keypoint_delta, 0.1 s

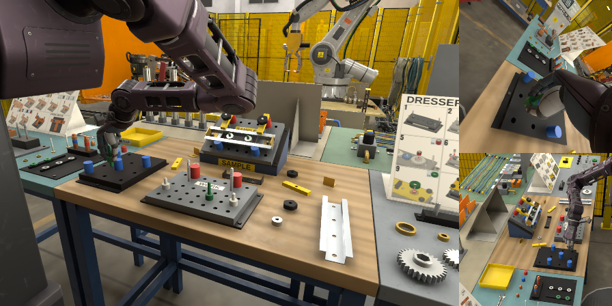R -322 280 716, 0 100 0, -80 0 60, 13, tips 12 24 104, 20 49 106, 5 50 105, -8 33 50, -18 33 45. Base. Camera 366, 1 34 94, 100 -2 0

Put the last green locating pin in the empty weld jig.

R553490480490500507509500490t502514496i499492497m500495498r500501499l500500498 B500500500
